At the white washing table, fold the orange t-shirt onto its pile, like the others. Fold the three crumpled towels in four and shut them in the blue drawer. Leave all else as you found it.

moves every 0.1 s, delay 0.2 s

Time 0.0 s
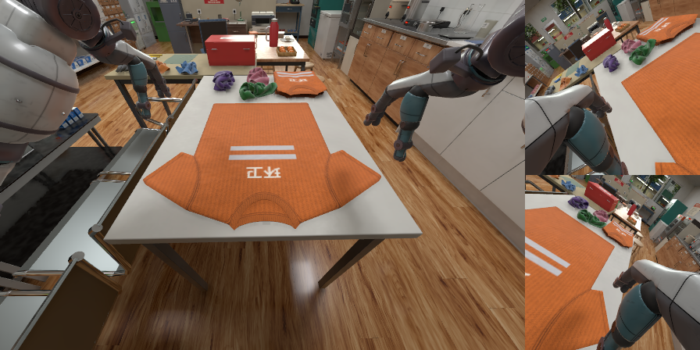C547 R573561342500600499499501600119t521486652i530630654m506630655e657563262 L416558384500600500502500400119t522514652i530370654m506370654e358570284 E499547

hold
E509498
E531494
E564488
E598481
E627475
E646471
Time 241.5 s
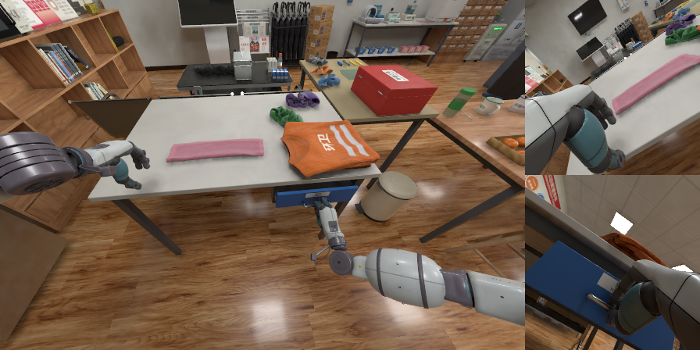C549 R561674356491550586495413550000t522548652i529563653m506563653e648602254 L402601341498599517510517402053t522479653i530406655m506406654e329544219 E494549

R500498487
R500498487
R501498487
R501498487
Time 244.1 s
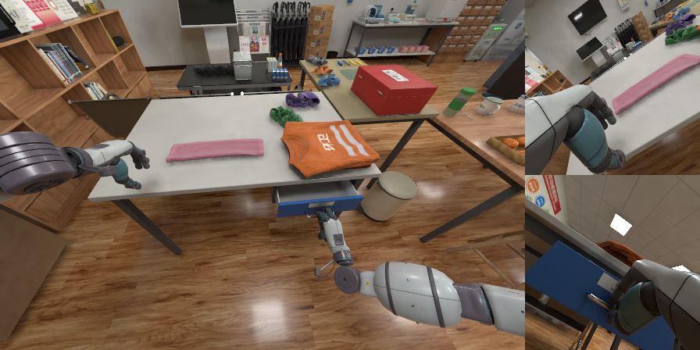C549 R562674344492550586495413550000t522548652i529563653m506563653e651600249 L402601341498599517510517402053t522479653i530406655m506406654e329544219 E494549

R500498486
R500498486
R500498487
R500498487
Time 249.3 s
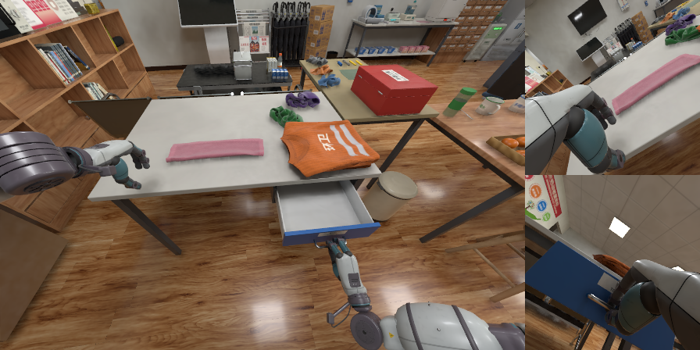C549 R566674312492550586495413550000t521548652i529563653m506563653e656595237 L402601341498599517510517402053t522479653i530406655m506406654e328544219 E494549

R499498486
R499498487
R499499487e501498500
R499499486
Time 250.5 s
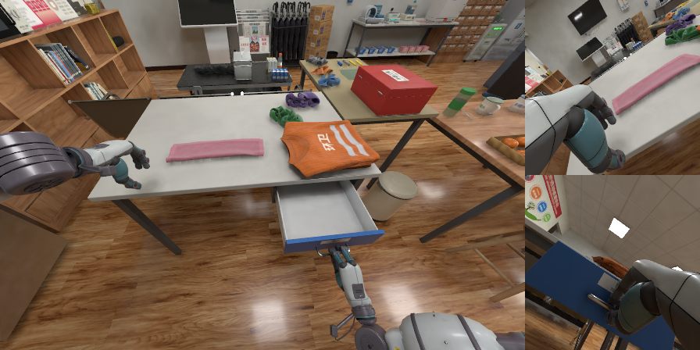C549 R566674304492550586495413550000t521548652i529563653m506563653e657594236 L402601341498599517510517402053t522479653i530406655m506406654e328544219 E494549

R499498486
R499498486
R499498486t505522491m501493496
R499499486
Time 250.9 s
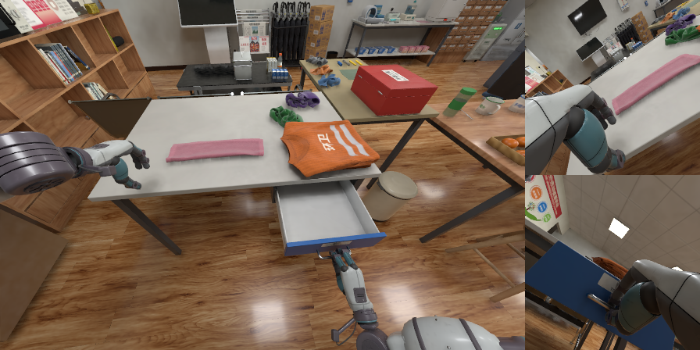C549 R567674302492550586495413550000t521548652i529563653m506563653e657594235 L402601341498599517510517402053t522479653i530406655m506406654e328544219 E494549

R499499486
R498498486
R498498486
R499498486
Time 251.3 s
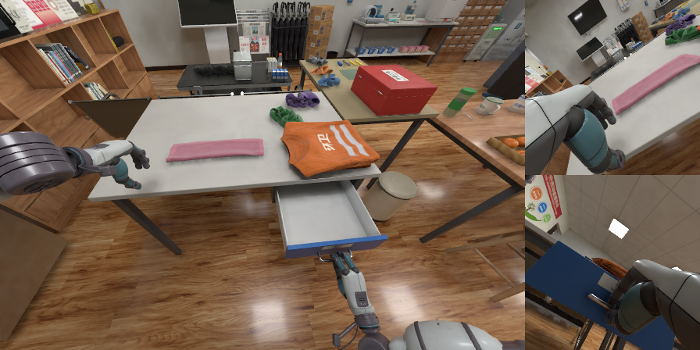C549 R567674299492550586495413550000t521548652i529563653m506563653e657594234 L402601341498599517510517402053t522479653i530406655m506406654e328544219 E494549

R499498486
R498498486
R498499487
R498499487
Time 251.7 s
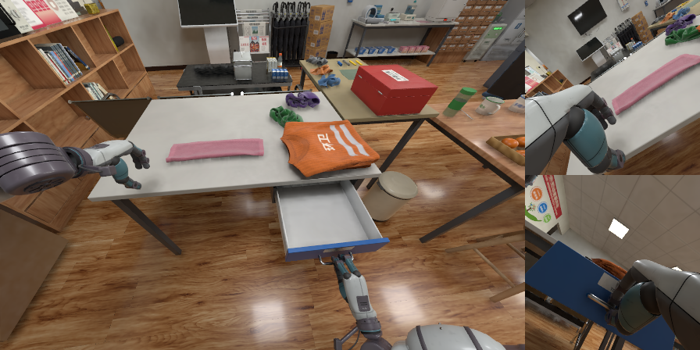C549 R567674297492550586495413550000t521548652i529563653m506563653e657594233 L402601341498599517510517402053t522479653i530406655m506406654e328544219 E494549

R498498486
R498498486
R498498486
R498498486
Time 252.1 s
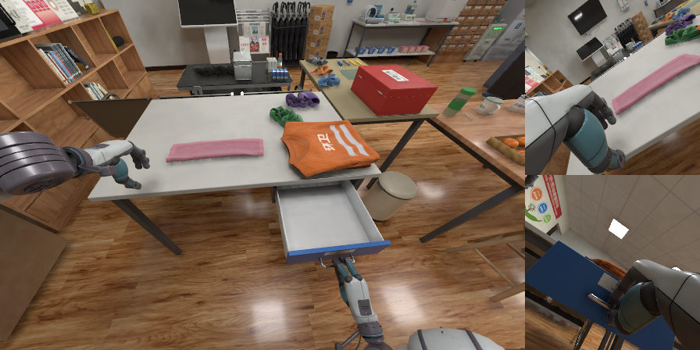C549 R567674294492550586495413550000t521548652i529563653m506563653e657594232 L402601341498599517510517402053t522479653i530406655m506406654e328544219 E494549

R498498486
R498498486t503523491m500495497
R499498484
R499499499500500500500
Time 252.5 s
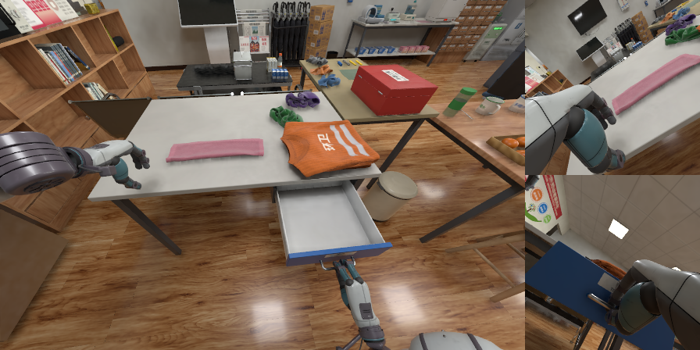C549 R568674292492550586495413550000t521548652i529564653m506563653e658594231 L402601341498599517510517402053t522479653i530406655m506406654e328544218 E494549

R498498500
hold
hold
hold
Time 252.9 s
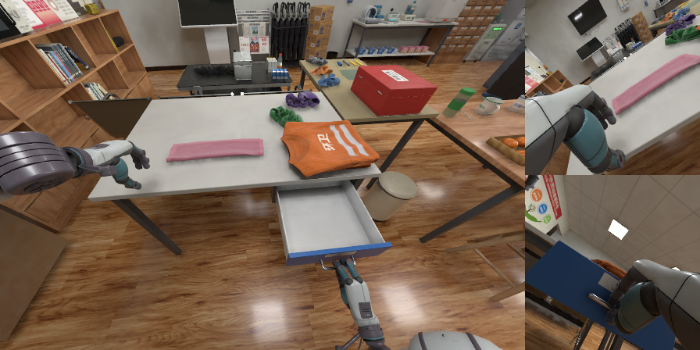C549 R567674294491549586495413549000t521549652i529563653m505562652e657594232 L402601341498599517510517402053t522479653i530406655m506406654e329544219 E494549

hold
R500499499500500500500
hold
R499499499
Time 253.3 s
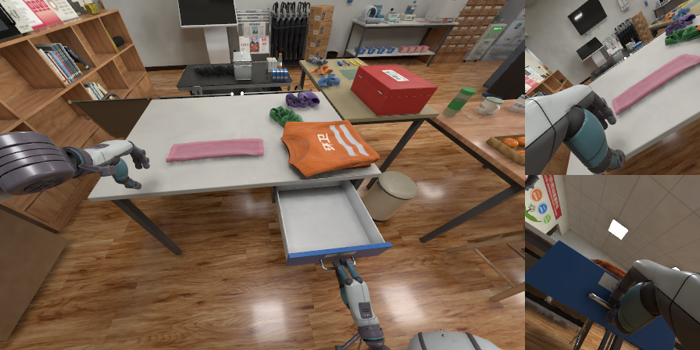C549 R567674293491549586495413549000t521550652i529563652m505562652e657594231 L402601341498599517510517402053t522479653i530406655m506406654e329544219 E494549

hold
R500500500500500500500
hold
hold
Rm501496498
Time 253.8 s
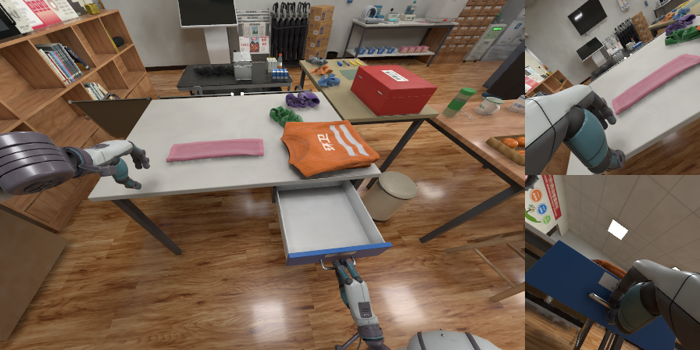C549 R567675294491549587496413549000t521550651i529563652m505561652e657595232 L402601341498599517510517402053t522479653i530406655m506406654e329544219 E494549

Rt503517493i500491496m501496499
R499498498t501506497i501497498m500498499
R498496496499500500500t499498500i501502501m499500500
R498496496t499497500i500503501m499501500
Ri500503501m500502500
Rt500500499
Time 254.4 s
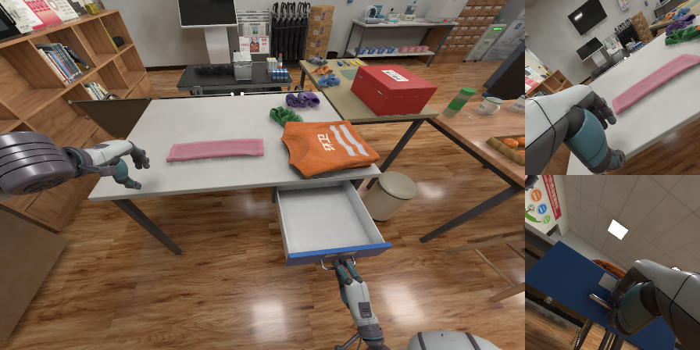C549 R567674293491550586496413549000t520547652i531564653m505562653e657595231 L402601341498599517510517402053t522479653i530406655m506406654e329544219 E494549

Rt501500499i500502500m500502499
Rt501496500i500507500m500508500
Rt502490501i500512501m500514500
Rt502485501i500515501m500521501
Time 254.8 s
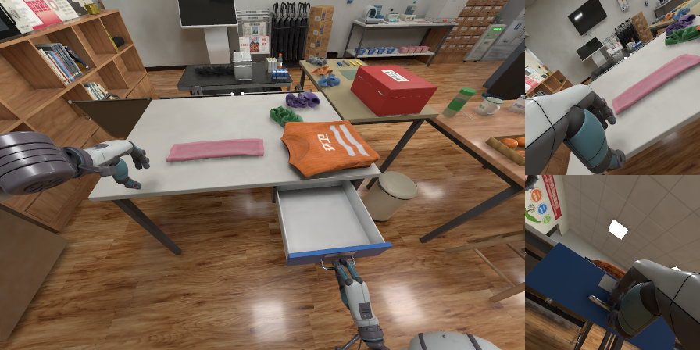C549 R567674293491550586496413549001t520544651i530567653m505565653e658594231 L402601341498599517510517402053t522479653i530406655m506406654e329544219 E494549

Rt501487501i500513501m501515501
Rt500494501
hold
Ri499504501m500501501
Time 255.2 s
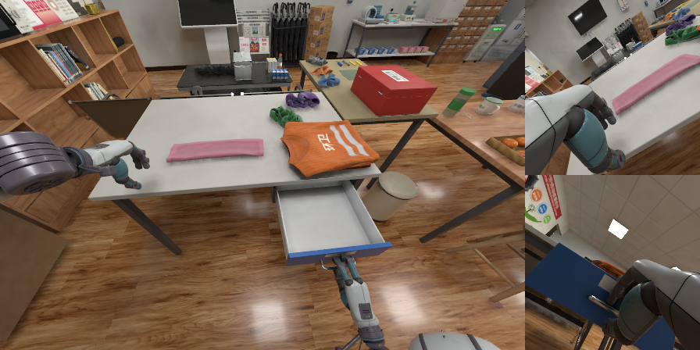C549 R567674293491550586496413550033t521530653i530582654m505585654e658594231 L402601341498599517510517402053t522479653i530406655m506406654e329544219 E494549

hold
Ri499504501
Ri500504501
R500499501i500505501
hold
Ri500505500
Ri500506500
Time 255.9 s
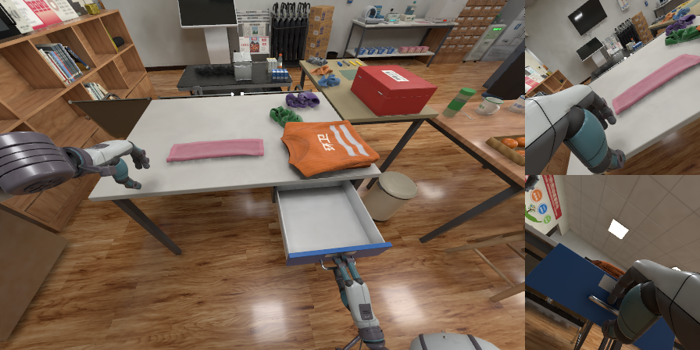C549 R567674292491550586496413550035t521530653i530584655m506586655e658594231 L402601341498599517510517402053t522479653i530406655m506406654e329544219 E494549

R500499501
Ri500505501
R500499500
hold
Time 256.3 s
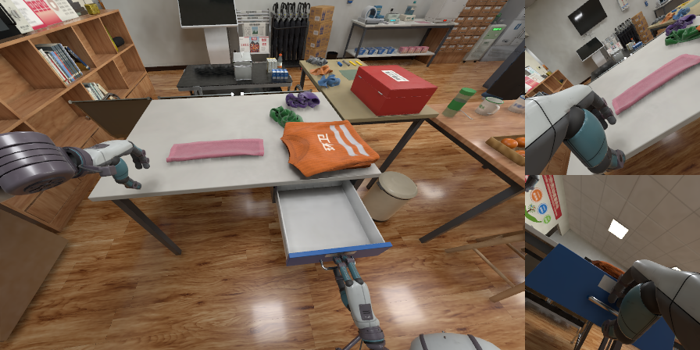C549 R567673292491550586496413550036t521530653i530586654m506586655e658594231 L402601341498599517510517402053t522479653i530406655m506406654e329544219 E494549

hold
hold
R501498496499500500500i501503501
R502496490
R503492483498500499500i500500501
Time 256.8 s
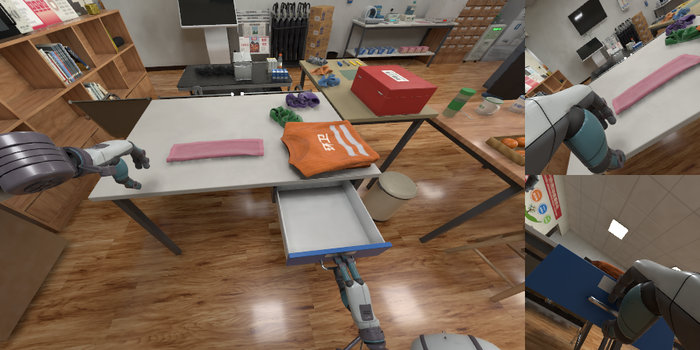C549 R567673292491550586496413550036t521530653i530587654m506586655e658594231 L402601341498599517510517402053t522479653i530406655m506406654e329544219 E494549

R503489479498500499500i500497500
R503485482497498499500
R505483489495496499500i500497499
R509480497493494498500
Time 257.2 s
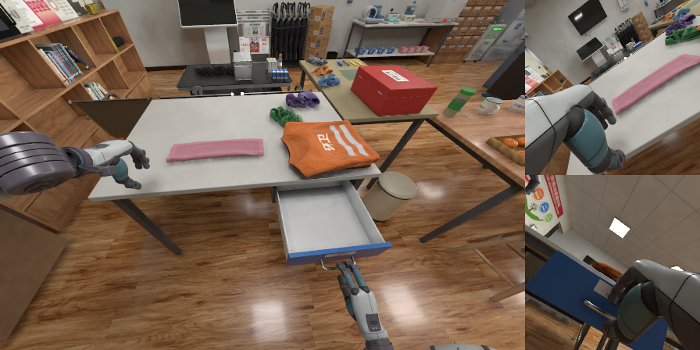C549 R568670285492552585495415552037t521530653i530587656m506586655e660590229 L402601341498599517510517402053t522479653i530406655m506406654e329544219 E494549

R512477502492491497500
R516475505491490497500
R518474506491489498500
R520473507491489498500
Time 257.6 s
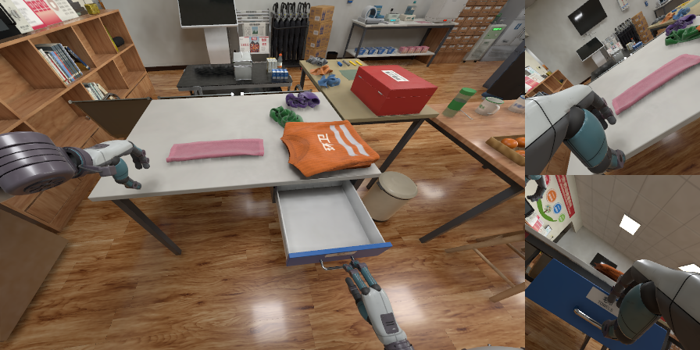C549 R572661284486561578486421559035t521530653i530585655m506586655e666576230 L402601341498599517510517402053t522479653i530406655m506406654e329544219 E494549

R520473508491489498500
R518473509491489498500
R515474510491489497500
R511475510491489497500
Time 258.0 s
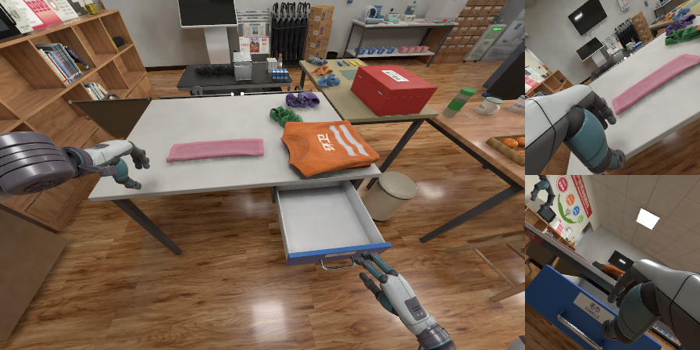C549 R579651286477571566475430567035t521530653i530585655m506586655e672548233 L402601341498599517510517402053t522479653i530406655m506406654e329544219 E494549

R507476510492490497500
R502477511492490496500e494453495
R500478513493489495500
R499479516494489494500
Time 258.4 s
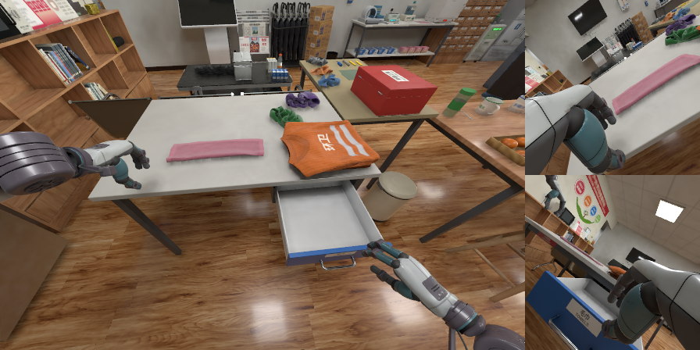C549 R583642290472580553462440570035t521530653i530585655m506586655e672523233 L402601341498599517510517402053t522479653i530406655m506406654e329544219 E494549

R498480518494489494500
R497480522494489494500
R497480524494489494500
R496481526494489494500
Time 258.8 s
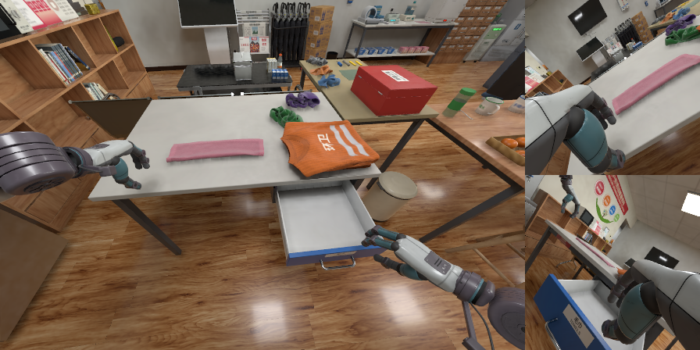C549 R582634296472587541446450568035t521530653i530585655m506586655e669507231 L402601341498599517510517402053t522479653i530406655m506406654e329544219 E494549

R496482526494489495500
R496486521495492496500
R498492514497496498500
R498495509499498499500
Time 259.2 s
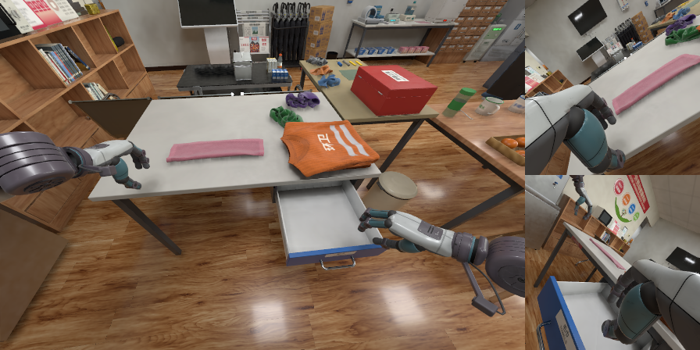C549 R580626305474592529432461562035t521530653i530585655m506586655e666498231 L402601341498599517510517402053t522479653i530406655m506406654e329544219 E494549

R499496508499497499500e497491510
R499495508499497498500e493487517
R500495508499498498500e487478526
R500495509498498498500e480470537
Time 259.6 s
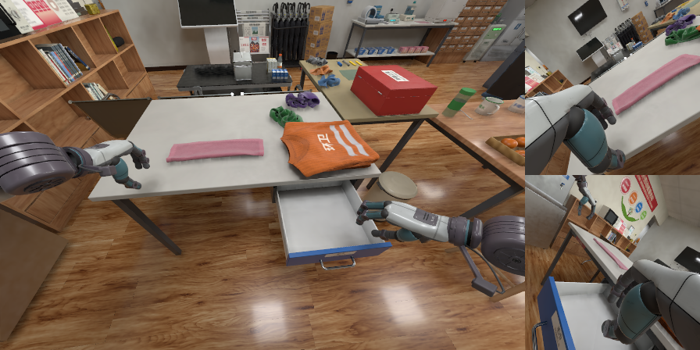C549 R580624309475593525429465560035t521530653i530585655m506586655e665495234 L402601341498598517510517402053t522479653i530406655m506406654e328544219 E494549

R499496508498497499500e473466548
R499495508499497499500e466462554
R499496508499498499500e457462560
R497497509499498499500e449465566
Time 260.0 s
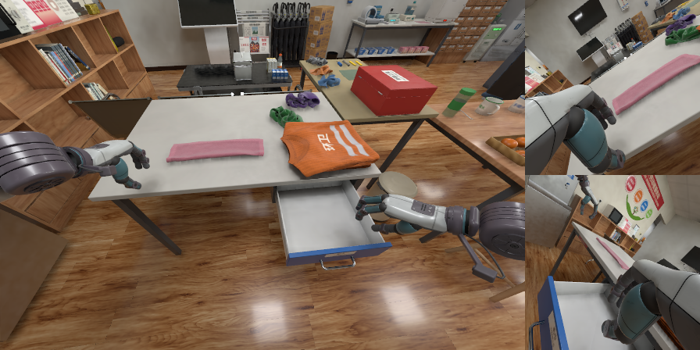C549 R580622312476595522426467559035t521530653i530585655m506586655e657484247 L402601341498599517510517402053t522479653i530406655m506406654e329544219 E494549

R498498507499498498500e438468571
R498497507499498498500e427473575
R495498507499498498500e425483571
R495500505500498499500e450494546
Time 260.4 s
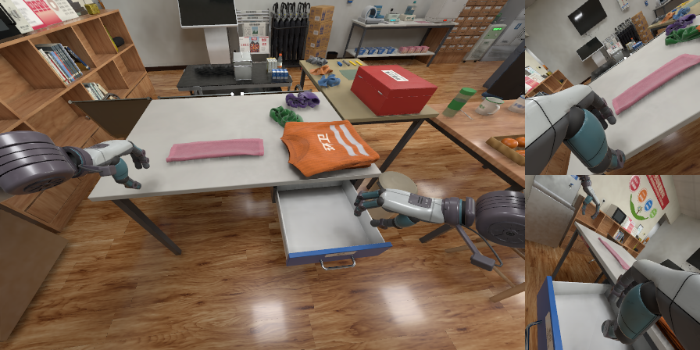C549 R579621315478595520423470557035t521530653i530585655m506586655e637469273 L402601341498599517510517402053t522479653i530406655m506406654e329544219 E494549

Re480500518
hold
hold
R500500499
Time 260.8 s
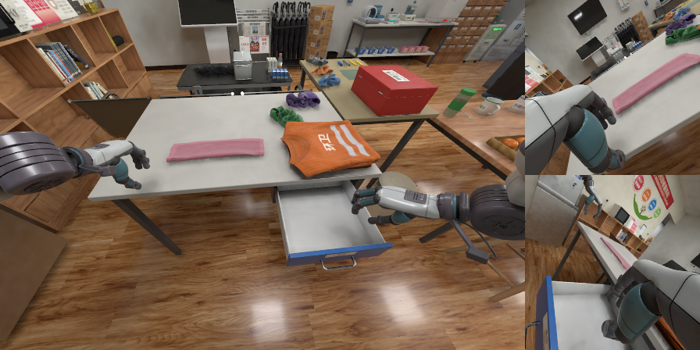C549 R578621317478596519422471555035t521530653i530585655m506586655e616465293 L402601341498599517510517402053t522479653i530406655m506406654e329544219 E494549

hold
hold
hold
R497498503t500497500i500504500m500503500e499497499
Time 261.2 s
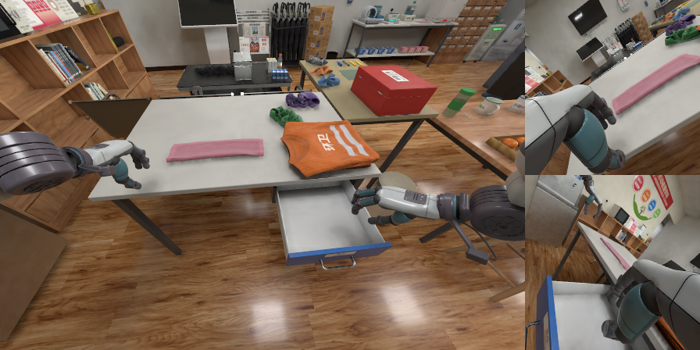C549 R578621317478596520422471555035t521530653i530585655m506586655e616465293 L402601341498599517510517402053t522479653i530406655m506406654e329544219 E494549

R492495507500499499500t500494500i500507500m500506500e499494495
R488493509500498498500t500490500i500510500m500509500e500492492
R491495506
Rm500505500
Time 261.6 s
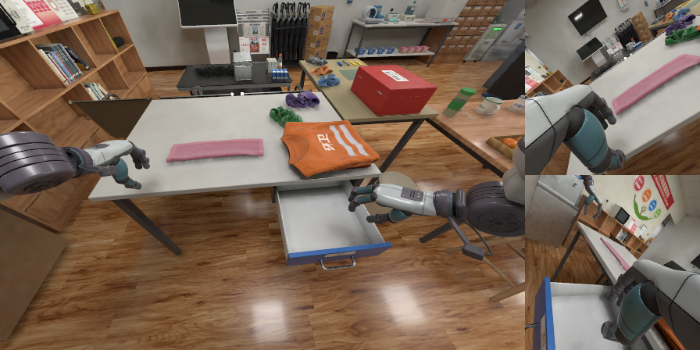C549 R575620319479596519421472555044t521526653i530590655m506590655e616464292 L402601341498599517510517402053t522479653i530406655m506406654e328544219 E494549

Rm500502500
hold
hold
hold
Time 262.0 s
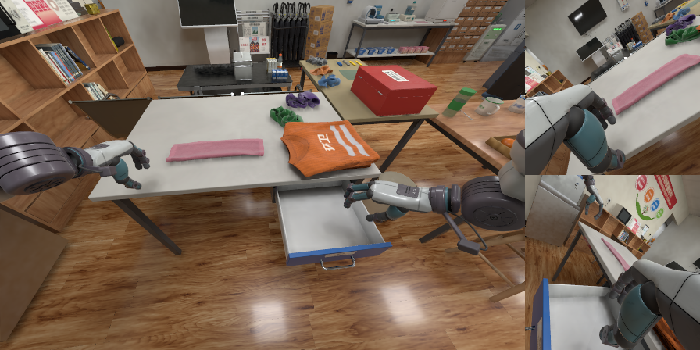C549 R574619320480596519420472554056t521520653i530596655m506596655e616463291 L402601341498599517510517402053t522479653i530406655m506406654e329544219 E494549

hold
R500500501501500500500
R501499503502500500500
R501499505503501500500
R501498507504502499500
